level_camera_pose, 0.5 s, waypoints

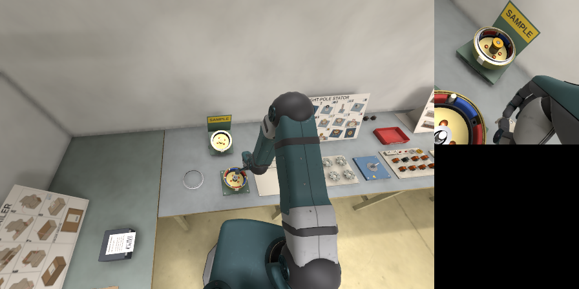R 152 860 465, 1 100 2, -7 -2 100, 0, tips 18 35 106, 19 54 108, 6 44 67. Base. Head 14 55. Camera 1758, 0 82 57, 100 0 0
R538715366501600502493498600000t500500500i500500500m500500500 B500500500 E500500

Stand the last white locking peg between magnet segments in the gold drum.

R532719365497600500492500600000t500502499i500499499m500500502
